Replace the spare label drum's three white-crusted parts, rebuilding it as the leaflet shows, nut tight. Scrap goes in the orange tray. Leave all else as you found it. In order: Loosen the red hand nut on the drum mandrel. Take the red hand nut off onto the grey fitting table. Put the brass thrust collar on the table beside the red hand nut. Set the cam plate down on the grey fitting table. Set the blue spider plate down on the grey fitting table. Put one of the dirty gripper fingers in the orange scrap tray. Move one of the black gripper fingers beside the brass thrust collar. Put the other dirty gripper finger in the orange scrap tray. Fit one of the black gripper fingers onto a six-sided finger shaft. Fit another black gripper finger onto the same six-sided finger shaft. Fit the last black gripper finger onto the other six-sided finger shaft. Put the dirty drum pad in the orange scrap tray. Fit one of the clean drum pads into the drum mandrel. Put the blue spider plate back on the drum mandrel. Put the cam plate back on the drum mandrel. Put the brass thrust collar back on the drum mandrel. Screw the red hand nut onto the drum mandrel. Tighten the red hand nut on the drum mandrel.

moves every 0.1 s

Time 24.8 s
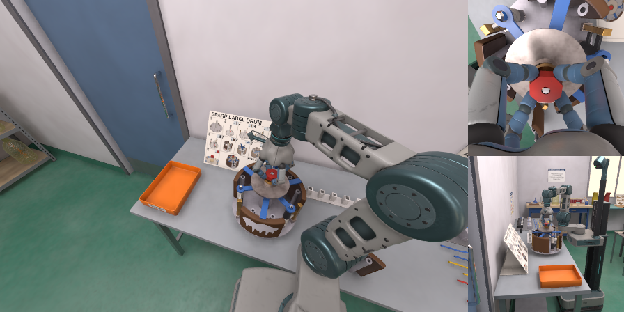C546 R535622347500600500596500529038t500472655i527500656m500530656r470500656e565551282

R501498499500445501500
R501498500500445500500
R501498500500444500500
R501498500500445500500
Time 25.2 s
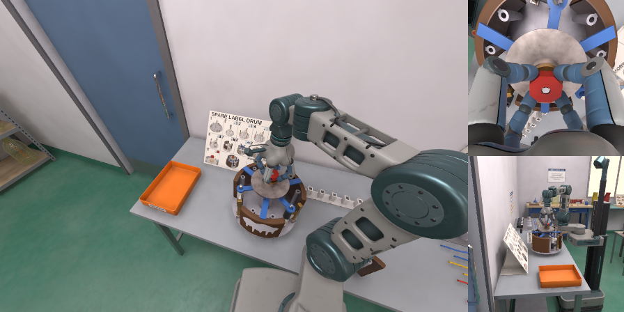C546 R535622347500600500543500590038t500472655i527500656m500530656r470500656e567551282

R501498500500445500500
R501498501500445500500
R501498501500445500500
R500498501500445500500
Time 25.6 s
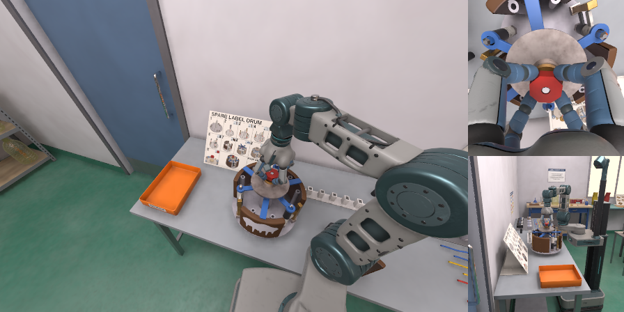C546 R535622347500600500473500596038t500472655i528500656m500529656r470500656e569551283

R500498501499445500500
R500498501499445500500
R500498501500445500500
R499498501500444500500
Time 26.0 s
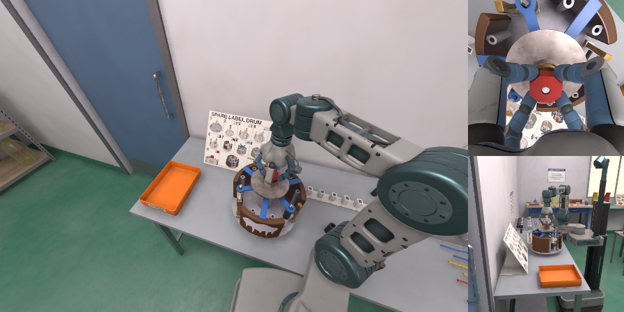C546 R535622346500600500407500536038t500472655i528500656m500529656r470500656e570551284

R499498501500444500500
R499498501500445500500
R499498501500445500500
R499498501500445500500
